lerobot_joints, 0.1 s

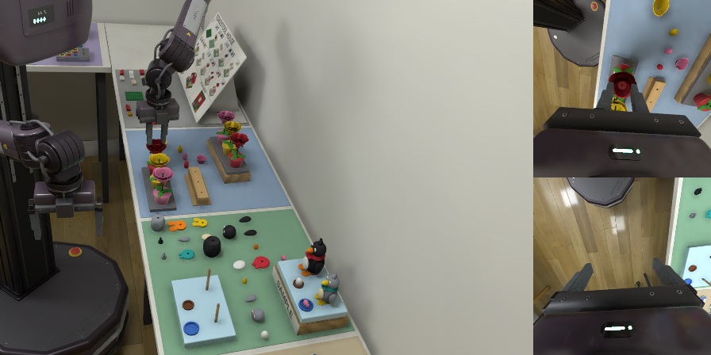R joints -10 2 -2 117 5 -107 42, 389 -224 174, 0 0 -100, 71 71 0, 110. L joints 58 65 -100 128 -65 -33 113, 258 222 136, -1 -1 -100, 55 83 -1, 30. Torso joints 878. Base. Camera 1048 -773 975, -32 74 -59, 85 49 16
{"right_j1.pos": -10.1, "right_j2.pos": 1.7, "right_j3.pos": -1.9, "right_j4.pos": 117.1, "right_j5.pos": 5.1, "right_j6.pos": -107.0, "right_j7.pos": 42.3, "right_grip.pos": 100, "left_j1.pos": 58.2, "left_j2.pos": 65.3, "left_j3.pos": -99.8, "left_j4.pos": 128.2, "left_j5.pos": -65.1, "left_j6.pos": -33.3, "left_j7.pos": 112.9, "left_grip.pos": 27, "t1.pos": 877.6, "forward.pos": 0.0, "left.pos": 0.0, "turn_left.pos": 0.0}

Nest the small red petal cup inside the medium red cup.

{"right_j1.pos": -10.1, "right_j2.pos": 1.7, "right_j3.pos": -1.9, "right_j4.pos": 117.1, "right_j5.pos": 5.1, "right_j6.pos": -107.0, "right_j7.pos": 42.3, "right_grip.pos": 100, "left_j1.pos": 57.4, "left_j2.pos": 64.9, "left_j3.pos": -100.3, "left_j4.pos": 127.3, "left_j5.pos": -64.1, "left_j6.pos": -34.3, "left_j7.pos": 112.0, "left_grip.pos": 41, "t1.pos": 877.7, "forward.pos": 0.0, "left.pos": 0.0, "turn_left.pos": 0.0}
